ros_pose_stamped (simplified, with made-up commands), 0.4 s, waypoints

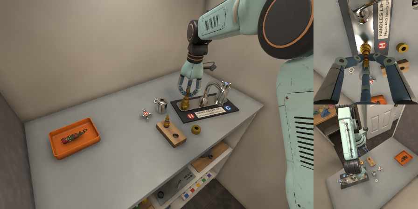R 479 -220 97, 0 0 -100, -59 81 0, 9, tips 0 -12 146, 12 6 146, -10 6 146. Base. Camera 122 237 490, 60 -48 -64, -59 -80 5
pose: {position: {x: 0.4788, y: -0.2197, z: 0.0970}, orientation: {x: 0.310, y: -0.951, z: 0.001, w: 0.001}}
gripper: {position: 0.0092}
thumb: {thumb_x: 0.0000, thumb_y: -0.0122, thumb_z: 0.1456}
index: {index_x: 0.0121, index_y: 0.0063, index_z: 0.1458}
middle: {middle_x: -0.0103, middle_y: 0.0059, middle_z: 0.1456}
base: {forward: 0.0000, left: 0.0000, turn_left: 0.000}

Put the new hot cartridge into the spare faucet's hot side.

pose: {position: {x: 0.4777, y: -0.2213, z: 0.0810}, orientation: {x: 0.310, y: -0.951, z: -0.001, w: -0.003}}
gripper: {position: 0.0143}
thumb: {thumb_x: 0.0000, thumb_y: 0.0093, thumb_z: 0.1326}
index: {index_x: -0.0159, index_y: -0.0077, index_z: 0.1248}
middle: {middle_x: 0.0166, middle_y: -0.0094, middle_z: 0.1249}
base: {forward: 0.0000, left: 0.0001, turn_left: 0.000}
